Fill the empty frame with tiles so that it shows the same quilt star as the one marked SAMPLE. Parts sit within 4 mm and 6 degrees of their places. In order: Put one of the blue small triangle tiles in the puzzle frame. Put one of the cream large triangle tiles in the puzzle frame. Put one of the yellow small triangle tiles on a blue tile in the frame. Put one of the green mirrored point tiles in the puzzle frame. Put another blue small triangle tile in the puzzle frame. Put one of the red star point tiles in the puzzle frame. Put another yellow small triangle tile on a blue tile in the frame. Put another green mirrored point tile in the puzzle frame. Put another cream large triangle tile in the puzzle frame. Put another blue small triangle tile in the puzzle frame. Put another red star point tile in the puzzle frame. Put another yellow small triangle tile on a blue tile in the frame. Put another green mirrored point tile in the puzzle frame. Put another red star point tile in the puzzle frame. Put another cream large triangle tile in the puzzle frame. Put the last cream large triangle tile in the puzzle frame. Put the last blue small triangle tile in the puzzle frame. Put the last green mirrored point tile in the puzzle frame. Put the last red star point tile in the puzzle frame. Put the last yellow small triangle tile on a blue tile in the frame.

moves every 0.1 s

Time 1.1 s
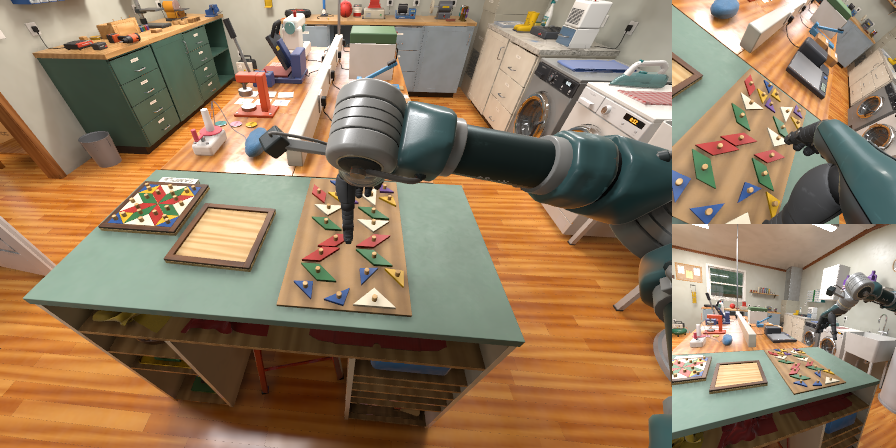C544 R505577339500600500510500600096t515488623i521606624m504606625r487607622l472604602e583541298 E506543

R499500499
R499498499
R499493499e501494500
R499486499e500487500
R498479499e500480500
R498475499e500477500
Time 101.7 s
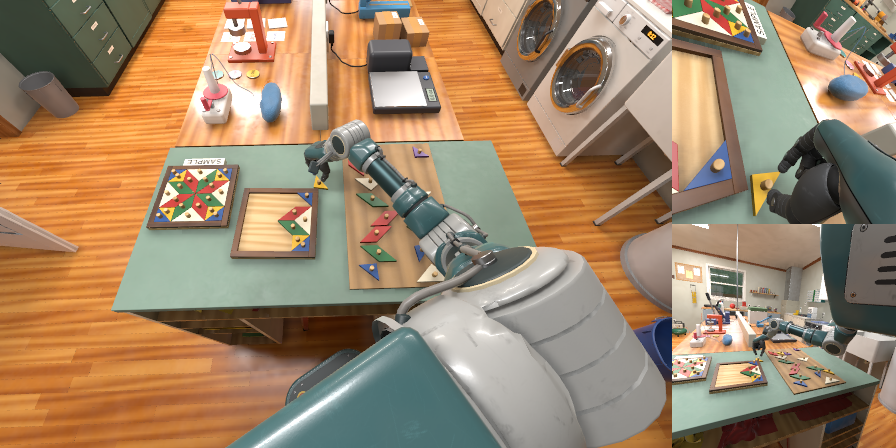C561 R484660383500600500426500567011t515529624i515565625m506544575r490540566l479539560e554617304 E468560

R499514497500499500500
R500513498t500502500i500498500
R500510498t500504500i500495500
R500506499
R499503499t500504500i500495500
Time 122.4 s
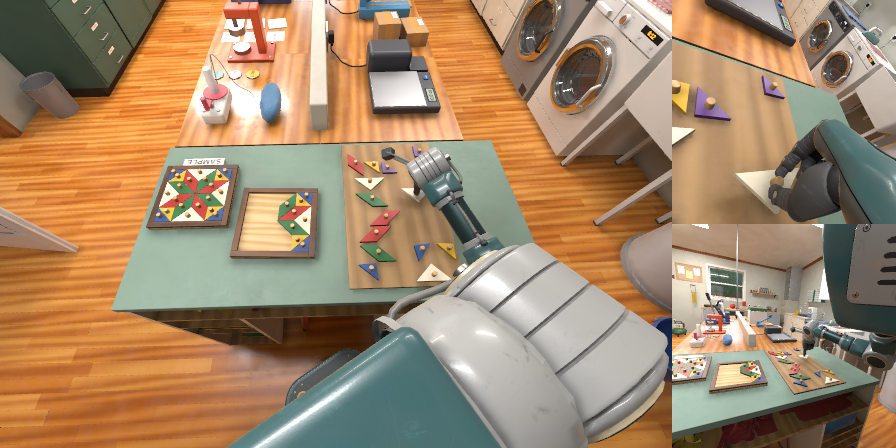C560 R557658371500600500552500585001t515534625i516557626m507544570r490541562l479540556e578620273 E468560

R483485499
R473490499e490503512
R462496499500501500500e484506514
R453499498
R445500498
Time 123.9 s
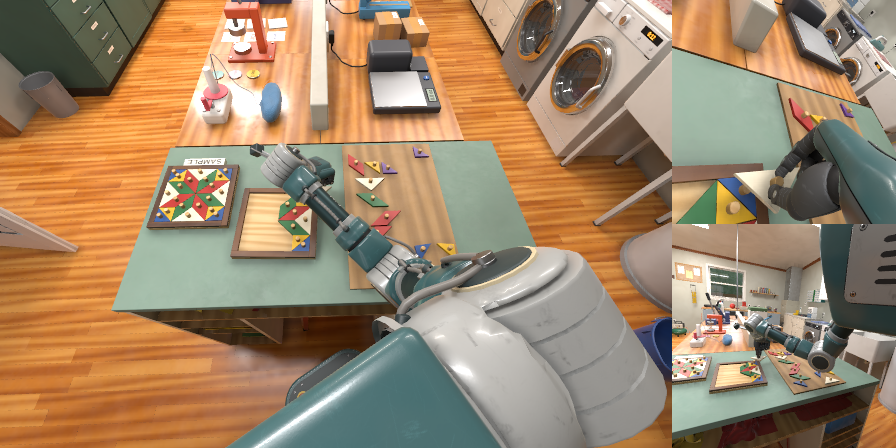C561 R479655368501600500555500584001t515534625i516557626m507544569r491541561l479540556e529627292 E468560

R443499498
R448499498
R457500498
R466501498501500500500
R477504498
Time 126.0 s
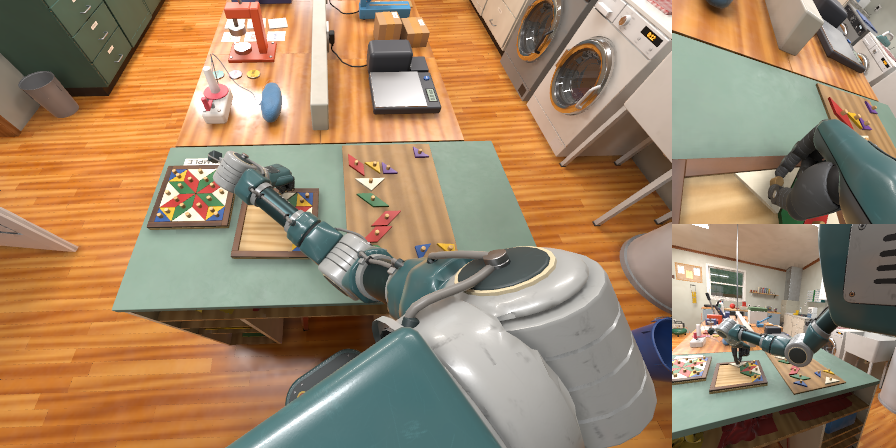C561 R456662368500600498557502582001t515534625i516557626m507544569r491541561l479540556e506621295 E468560

R502500500
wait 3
R500500499t500503499i500498499
Rt500501500i500501500
Rt500499500
Rt500498500i500502500
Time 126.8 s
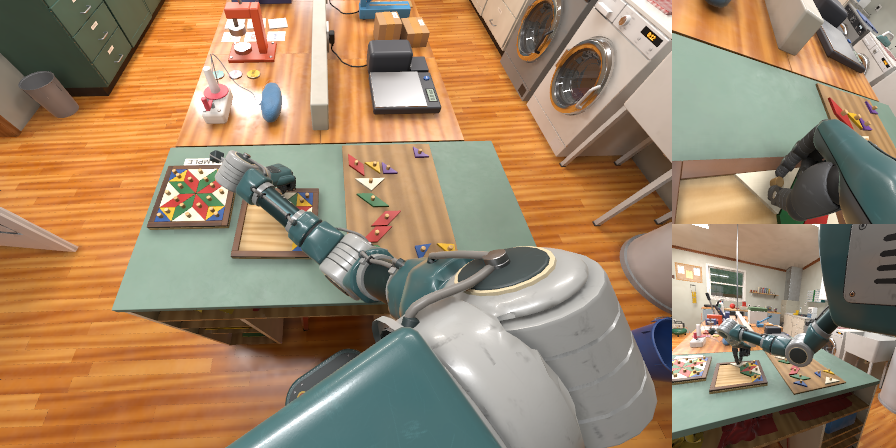C561 R456663369500600498557502582004t515532625i516558626m507544569r491541561l479540556e507621295 E468560

R500499499t500498500i500502500
R500497499t500497500i499503500
R500491498t500495500i499507500m500500502r500500502l500500501
R500485498t500497500m500499503l500499502
R501482497m500499504l500499503
R504484495t500500499m500500502r499500502
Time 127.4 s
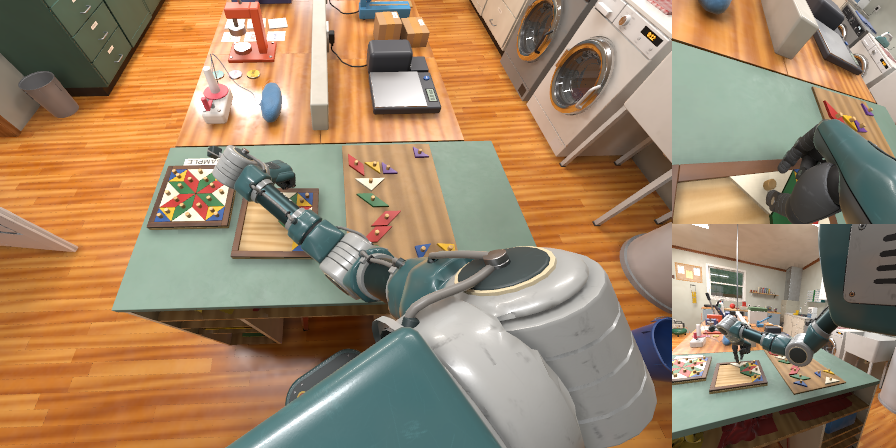C561 R456658369500600498557502582011t515528625i515565626m507543572r491541563l479540557e507621295 E468560

R509490491m500500502
R515496486r500500502l500500501e516509494
R522499479e524514489
R529500472500499500500r500499501e531516482
R536499466e536518476
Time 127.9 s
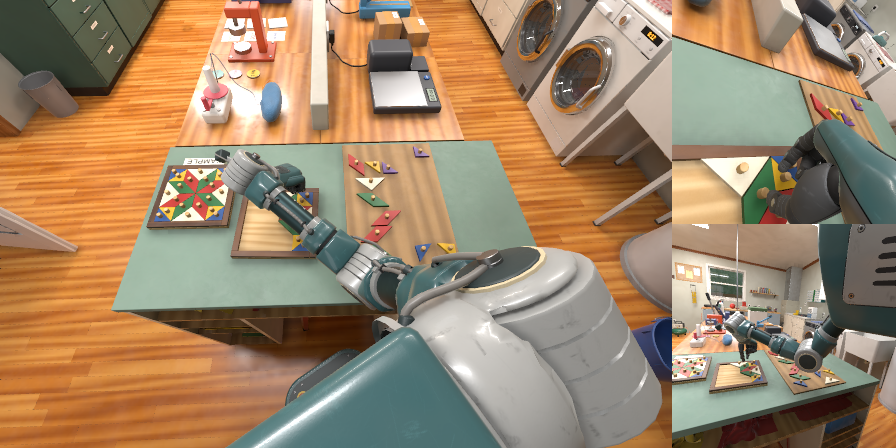C561 R465655361500600498556502583011t515528624i515566626m507543574r490541565l478539559e516626290 E468560

R540499463501499500500e540516473
R542500461e542515471
R542500461500499499500e543511470
R542500461e543507470
R542499461500499499500e544504469
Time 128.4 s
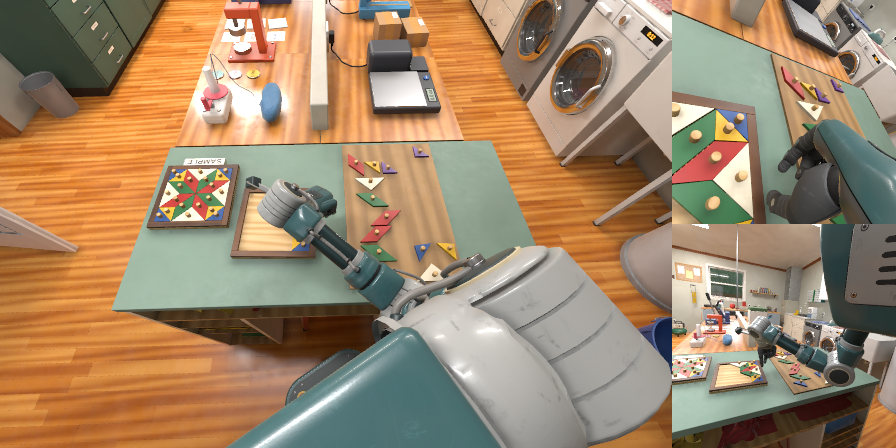C560 R486655343500600499555501584011t515528624i515566626m507543574r490540566l478539559e538633276 E468560

R542499461e546500467
R542499461500499500500e546497465
R542500461500499500500e547492464
R541500462e547488463
R537499465e544484466
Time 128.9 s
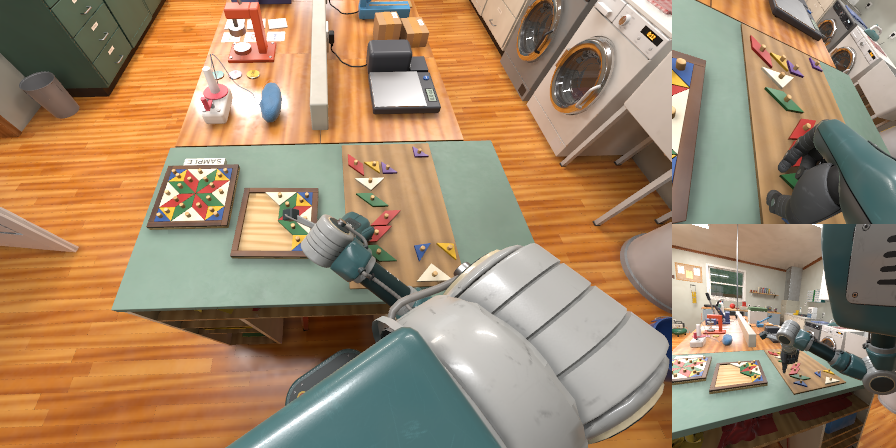C560 R507656324500600500554501584011t515528624i515566626m507543574r490540566l478539559e561630258 E468560

R533500469500499499500e539483469
R526501475e532484475
R520503481e525485480
R512503488500500500500e517489487
R507504493
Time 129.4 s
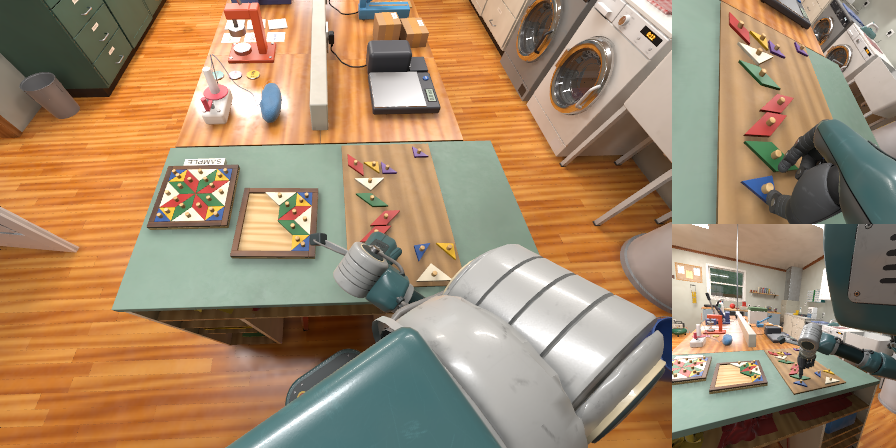C560 R520657313500600500553500585011t515528624i515566626m507543574r490540566l478539559e576623247 E468560

hold
R500501499
hold
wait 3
R498500500
hold
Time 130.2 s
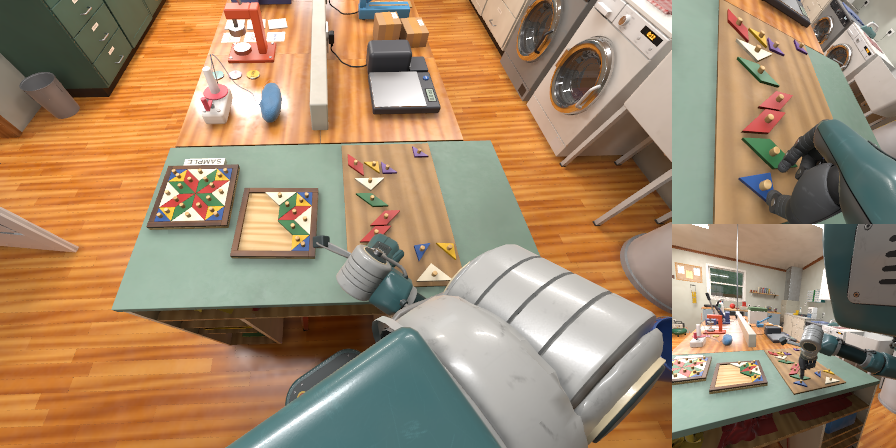C560 R520657313500600500553500585011t515528624i515566626m507543574r490540566l478539559e577622246 E468560

R499500500
hold
hold
R499506499
R500512499
R500516499
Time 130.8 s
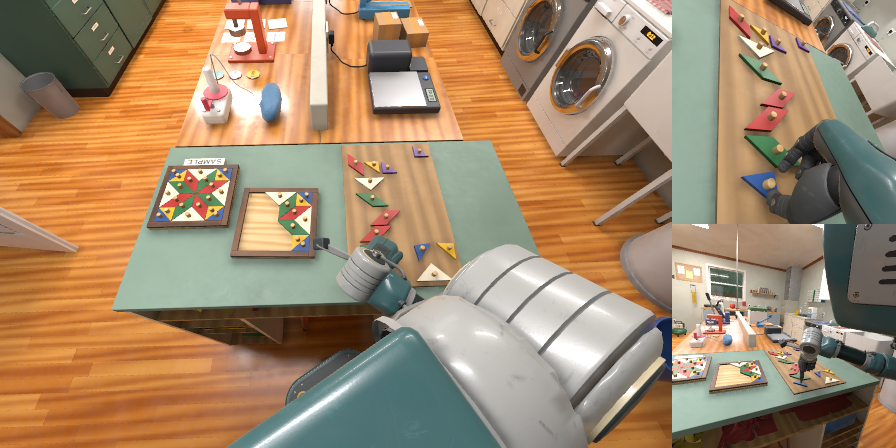C560 R521660313500600500553500585011t515528624i515566626m507543574r490540566l478539559e577622245 E468560

R500515500t500502500i500496500
R499511500t500504500i500494500
R499507499t500504500
Rt500504500i501494500
Rt500504500i501494500
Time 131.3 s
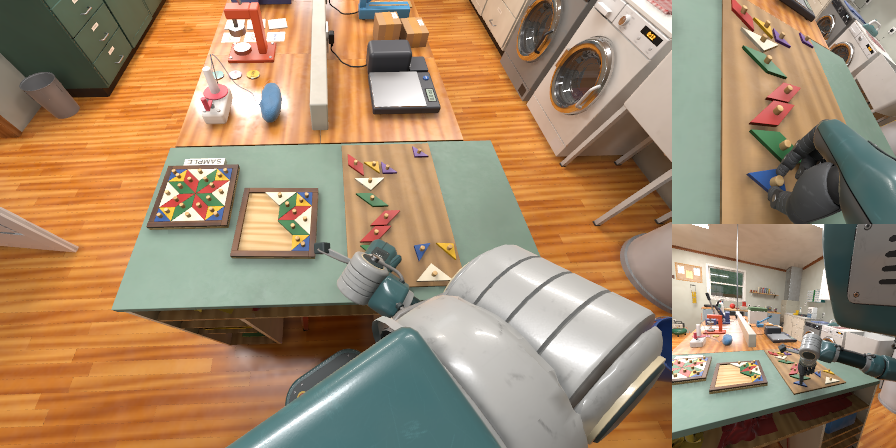C560 R521664313500600500553500585003t515533624i516559626m507543574r490540566l478539559e577622244 E468560

R499500500i501494500
Rt500499500i500497499
Rt501504499i501495498m500500499r500501499l501500499
R499497499m500500497r500500498l501500498
R499491499t501507499i501495499r500500497l501500497
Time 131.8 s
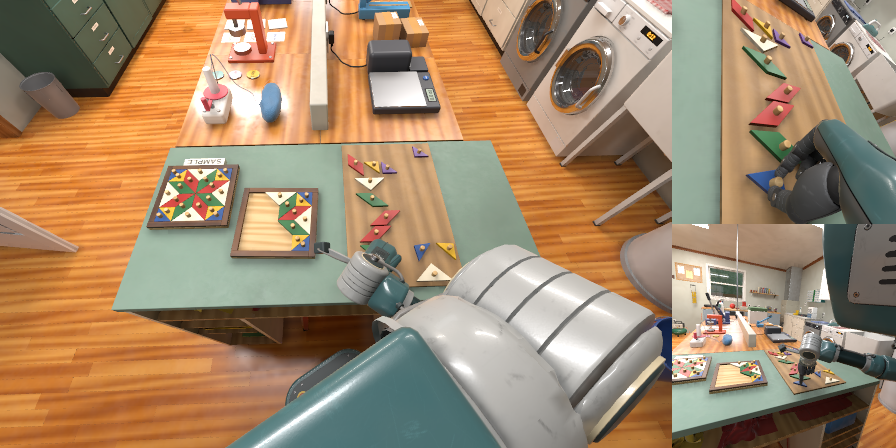C560 R521664313500600500553500585002t515533624i516556626m507543572r490540564l479539558e577622244 E468560

R498484500m500500497r500500497
R497480501500499500500t500505499m500500497l500501498e501501508
R493480504500497500500r500501498
R488484507500494500500
R481491512500491500500
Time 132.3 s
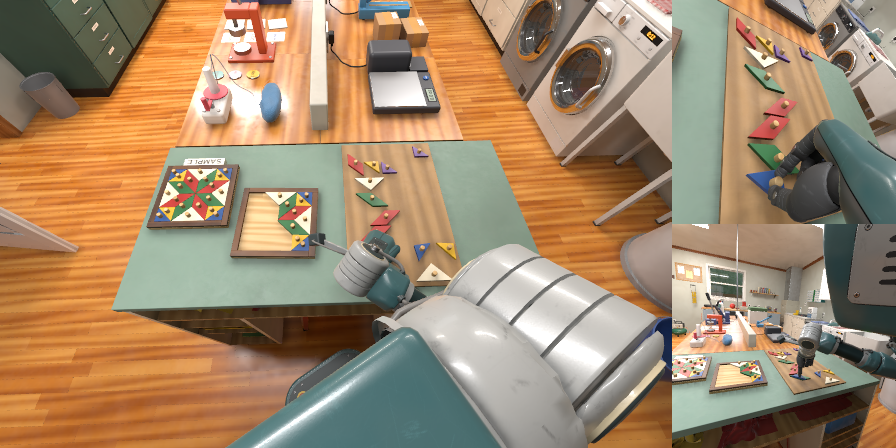C560 R517655315500600500548500588001t515533625i516556626m507543569r490541561l479540555e575623248 E468560

R475496515500488500500
R468499519500485500500
R464500523500482500500e487506533
R460500525500480500500e486505536
R460500526500480500500e485504536
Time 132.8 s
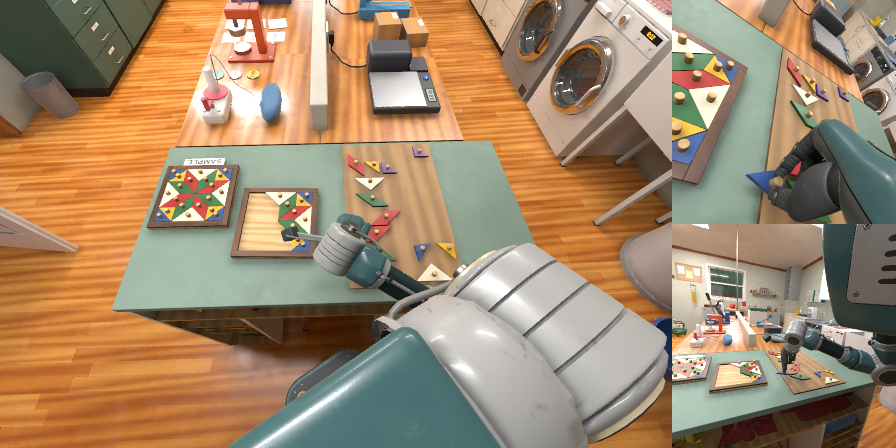C560 R501655326501600500521500598001t515533625i516556626m507543569r490541561l479540555e569627262 E468560

R459500526500480501500e484503534
R459500526500480501500e484501533
R460500525500480501500e483499532
R460500525500480501500e482498532
R460500525500480501500
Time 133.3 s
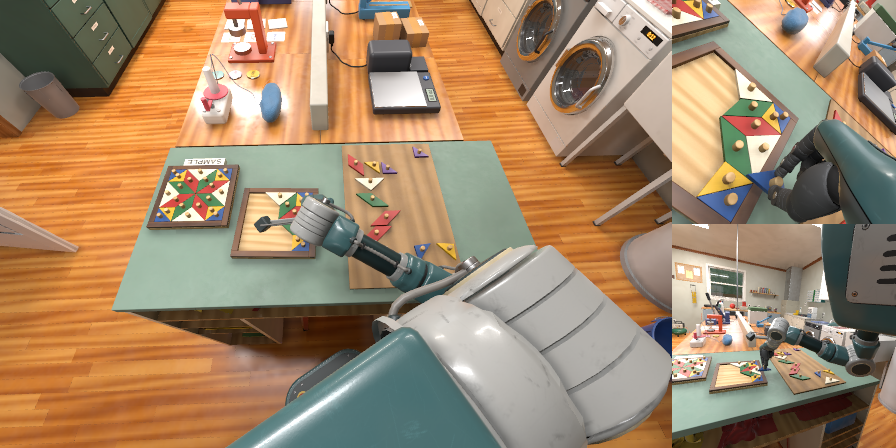C560 R481655339501600499486501599001t515533625i516556626m507543569r490541561l479540555e559628279 E468560

R460499525501480501500
R460499525501480501500
R460500525500480501500
R460500525500480501500
R459500524500480501500
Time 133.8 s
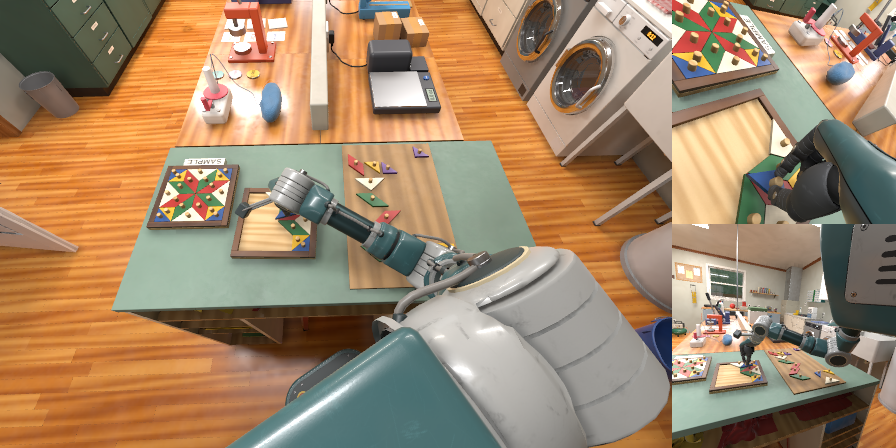C561 R461655351501600500454500589001t515533625i516556626m507543569r490541561l479540555e548625294 E468560

R460500524500480501500
R460500525500480501500
R462499524500481501500
R465499521500483501500
R471500516500485501500
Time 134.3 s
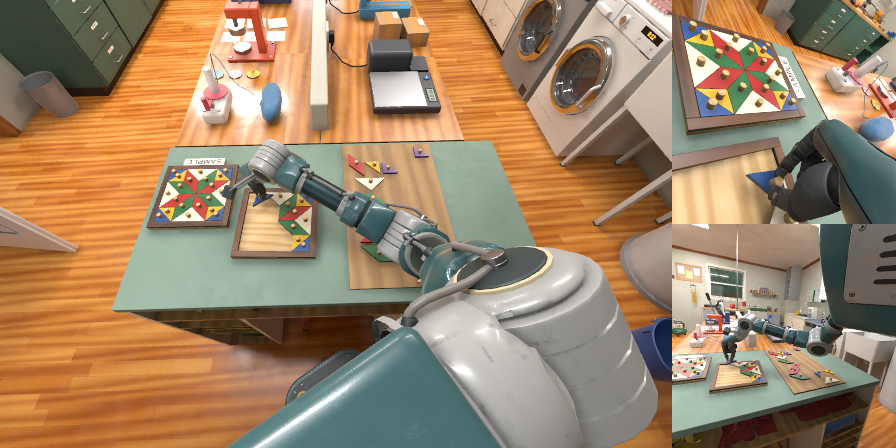C561 R442655363501600500428501569001t515533625i516556626m507543569r490541561l479540555e534618307 E468560

R478502512500488501500
R485504508501492500500
R490508504501496500500
R494509501500498501500
R498510500
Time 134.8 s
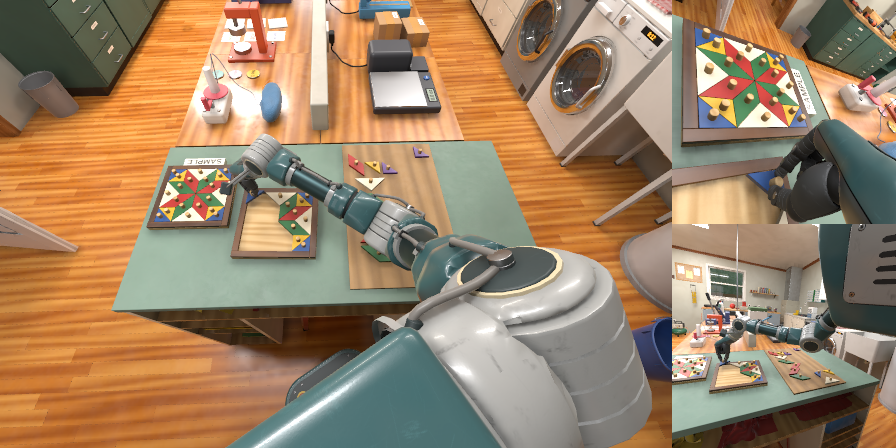C561 R436658367500600500421500561001t515533625i516556626m507543569r490541561l479540555e527615310 E468560

R500507499
hold
R500501498501500500500
hold
hold
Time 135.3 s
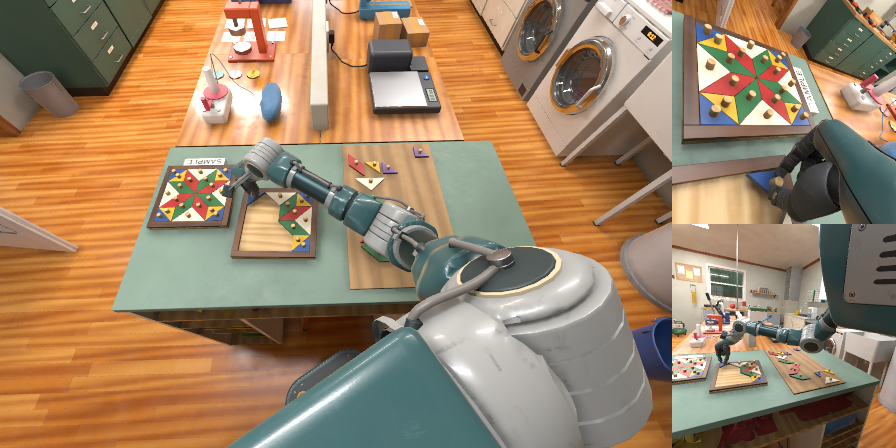C561 R436660367500600500421500561001t515533625i516556626m507543569r490541561l479540555e527616310 E468560

hold
R500499499t501505498
hold
R501498498
hold
hold
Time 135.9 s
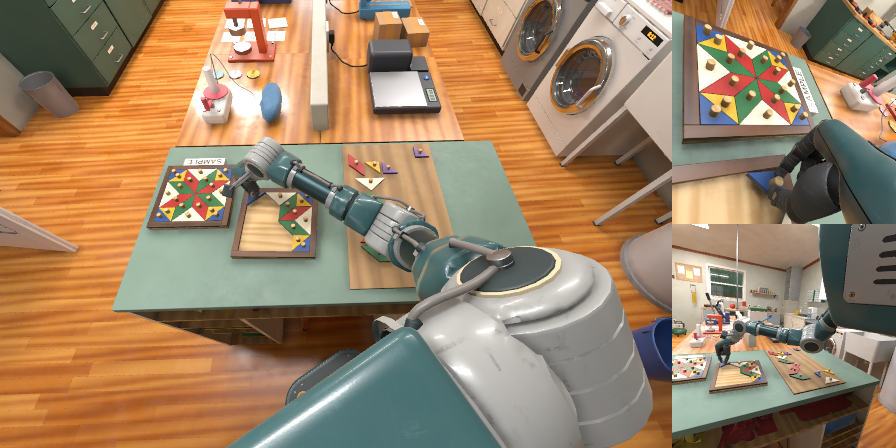C561 R436659367500600500421500561001t515533624i516556626m507543569r490541561l479540555e528616310 E468560

hold
R498500500500498500500
R498502501500496500500
R498503501501496500500
R499505499
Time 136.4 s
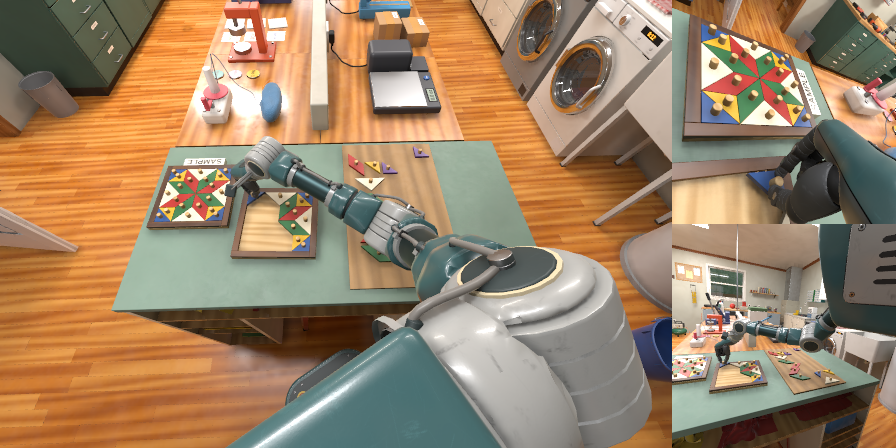C561 R436660367500600501418499558001t515533624i516556626m507543569r490541561l479540555e527615310 E468560

R499504499
R499504499
R499502501
R498501501
R498500501
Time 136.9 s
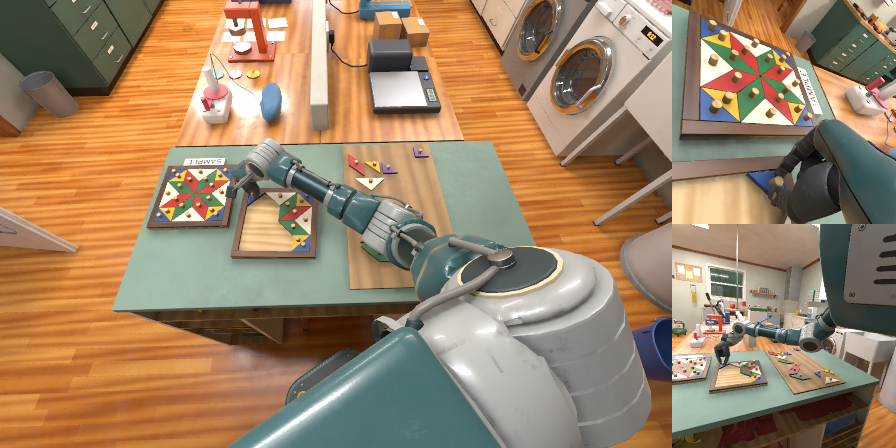C561 R435662368500600501418499558001t515533624i516556626m507543569r490541561l479540555e526615310 E468560

R498500500
hold
hold
hold
R500500499t500502499i500497499
R500501499t499500500i500499500
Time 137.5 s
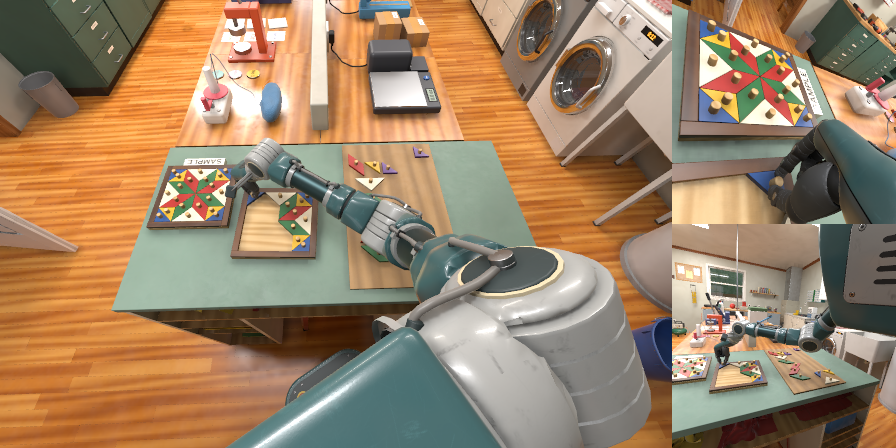C561 R435662369500600501418499558002t515533624i516556626m507543569r490541561l479540555e526615311 E468560

Rt500499500i500501500
R500500499t500499500i500502500
Rt500498500i500503500
R499497499t501497500i500504500
R499491499t500494500i499509500m500500502r500500502l500500501
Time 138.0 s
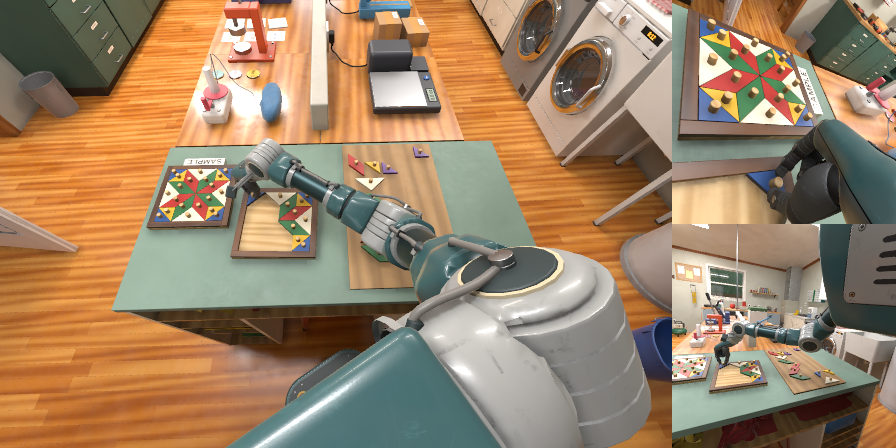C561 R435662369500600501418499558006t515530624i516559626m507543568r490541561l479540555e526615311 E468560

R500484499t500496500i499507499l500500502
R502482500t500499500m499501503
R505484501t500502500m499500502r500500502l500500502
R511490503m500500502r500500502
R518496506m500500502r500500502
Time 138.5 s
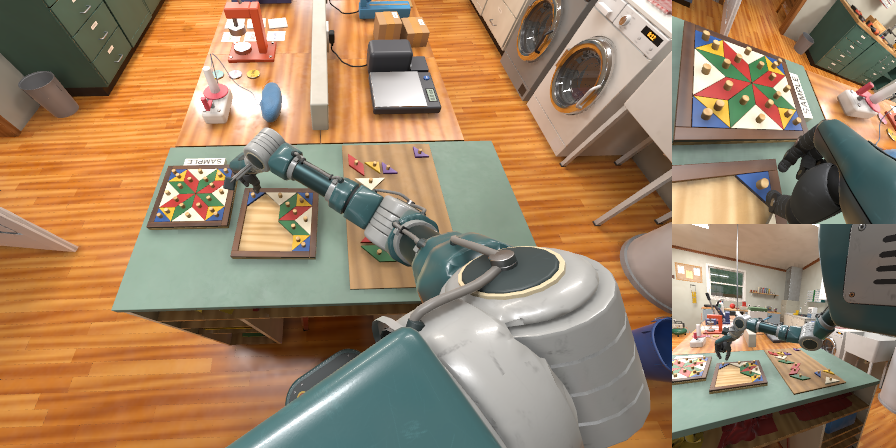C561 R437656370500600501418499558012t515528624i515566625m506544572r490541564l478540558e528613312 E468560

R527499510499500500500i500499500m500500502l500499501
R535499513r500499501
R544499516m500500501
R549500518500499500500r500500501l501499501
R551499520
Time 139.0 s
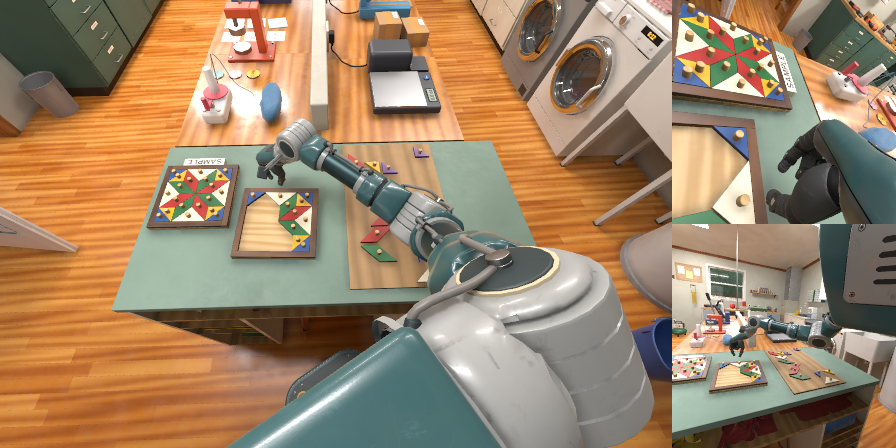C561 R455655377500600501418499557011t515528624i515565625m506544574r490540566l478539559e542612313 E468560

R551500520
R551499520
R552499520
R552499520500499500500
R552499519
